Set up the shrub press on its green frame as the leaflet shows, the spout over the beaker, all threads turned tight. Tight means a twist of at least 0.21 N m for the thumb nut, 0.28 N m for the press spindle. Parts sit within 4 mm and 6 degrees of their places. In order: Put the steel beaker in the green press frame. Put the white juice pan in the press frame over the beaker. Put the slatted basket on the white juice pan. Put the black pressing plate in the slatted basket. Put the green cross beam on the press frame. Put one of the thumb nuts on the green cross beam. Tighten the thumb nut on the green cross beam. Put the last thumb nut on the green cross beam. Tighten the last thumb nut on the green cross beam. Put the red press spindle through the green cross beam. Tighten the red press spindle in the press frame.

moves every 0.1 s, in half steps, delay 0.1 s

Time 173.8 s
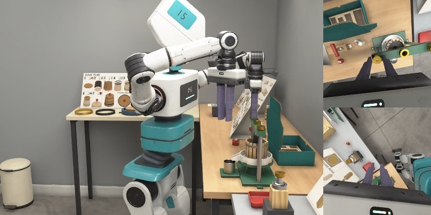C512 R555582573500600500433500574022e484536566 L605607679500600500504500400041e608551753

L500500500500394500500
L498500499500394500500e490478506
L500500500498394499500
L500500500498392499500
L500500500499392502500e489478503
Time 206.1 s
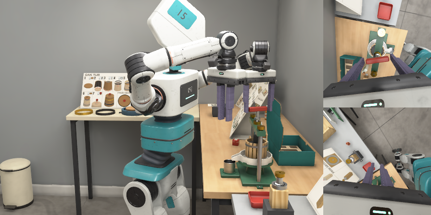C512 R555582573500600500433500574022e484536566 L603594654500600500403500477099e607548726

hold
L499500502500476500500
L500500500500434500500
L500500500500406500500e492482506
L500500500500398500500
L501500502500396500500
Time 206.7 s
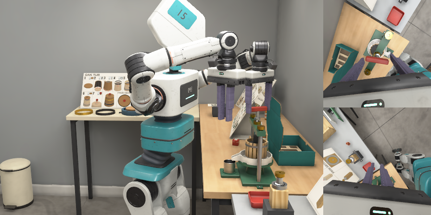C512 R555582573500600500433500574022e484536566 L603594654500600500427500432099e605545727

L502500501500396500500
L500500500500396500500e490478507
L500500500500396500500
L499500502500396500500
L499500502498398499500
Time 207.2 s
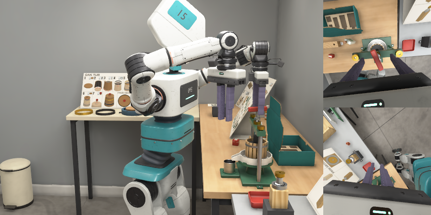C512 R555582573500600500433500574022e484536566 L603594654500600500517500401099e603540728

L499500502498398499500e488476507
L500498500500396500500
L500498500499396502500
L498500499498396499500
L499500502500396500500e482474503
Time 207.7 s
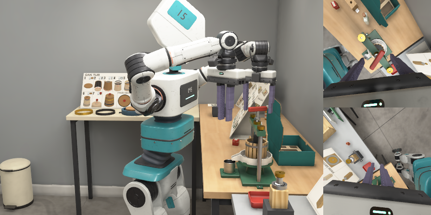C512 R555582573500600500433500574022e484536566 L603594654500600500591500459099e600534729

L498500501500396500500
L500500500500420500500
L500500500500462500500
hold
hold
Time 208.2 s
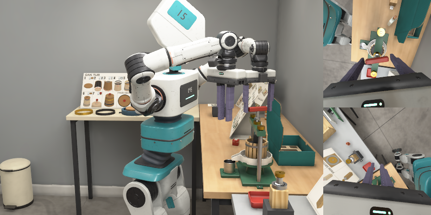C512 R555582573500600500433500574022e484536566 L603594654500600500597500524099e597531729

L500500500500502500460
L500500500500500500460
L500500500500500500460
hold
L500500500500500500460
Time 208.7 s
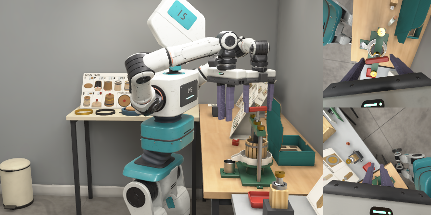C512 R555582573500600500433500574022e484536566 L603594654500600500597500524084e597531729

L502500501500500500490
L502500501500524500490
L502500501500566500490
L502500501500594500500e515518500
L502500501500602500500
